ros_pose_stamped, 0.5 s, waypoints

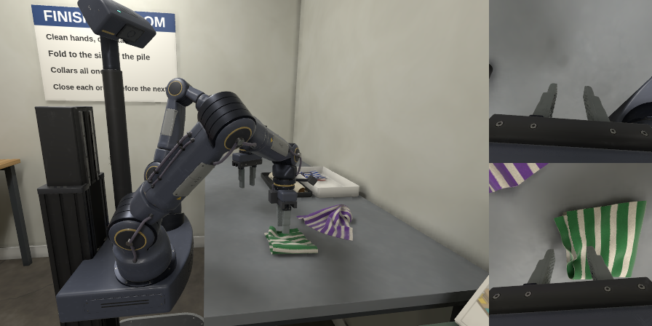R 461 -100 33, 0 -8 -100, 0 -100 8, 48. L 383 129 101, 0 -1 -100, -87 -50 0, 40. Base. Camera 228 -818 401, 15 96 -22, 99 -15 1
right_pose: {position: {x: 0.4611, y: -0.0995, z: 0.0329}, orientation: {x: 0.999, y: 0.000, z: 0.000, w: 0.039}}
right_gripper: {position: 0.0476}
left_pose: {position: {x: 0.3832, y: 0.1287, z: 0.1013}, orientation: {x: 0.866, y: -0.500, z: 0.003, w: 0.002}}
left_gripper: {position: 0.0397}
base: {forward: 0.0000, left: 0.0000, turn_left: 0.000}

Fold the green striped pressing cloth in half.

right_pose: {position: {x: 0.4581, y: -0.1091, z: 0.0474}, orientation: {x: 1.000, y: 0.000, z: 0.000, w: 0.015}}
right_gripper: {position: 0.0406}
left_pose: {position: {x: 0.3831, y: 0.1282, z: 0.1014}, orientation: {x: 0.866, y: -0.500, z: 0.002, w: 0.002}}
base: {forward: 0.0000, left: -0.0002, turn_left: 0.000}
